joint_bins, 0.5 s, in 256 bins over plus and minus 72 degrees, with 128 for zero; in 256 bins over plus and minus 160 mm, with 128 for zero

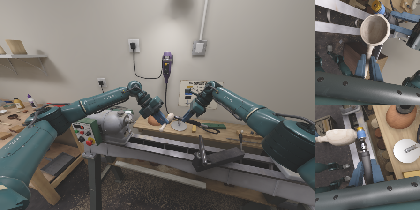R joints 92 -3 -80 27 -71 82 -62, 627 39 192, -1 51 -86, 100 1 -1, 20. L joints 86 47 -75 88 -62 72 43, 519 125 221, 3 -68 -73, 7 -73 68, 11. Torso joints 501. Base. Head 18 26. Camera 117 29 511, 86 28 -43, 31 -95 0

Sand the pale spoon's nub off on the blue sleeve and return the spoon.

128 128 128 128 128 128 128 0 132 129 124 138 118 118 154 0 128 128 128 128 128 128
